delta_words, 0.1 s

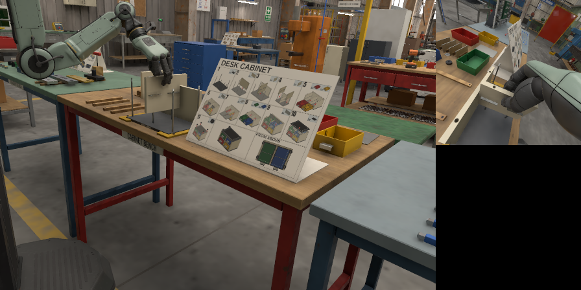R -187 205 1226, 19 97 15, 70 -2 -71, 7, tips 19 42 149, 31 67 151, 8 69 150, -13 52 68. Base. Camera 1233, 2 34 94, 100 -6 0

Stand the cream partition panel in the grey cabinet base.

R down 4 close 7t503516495i498491497m500494497r500499500
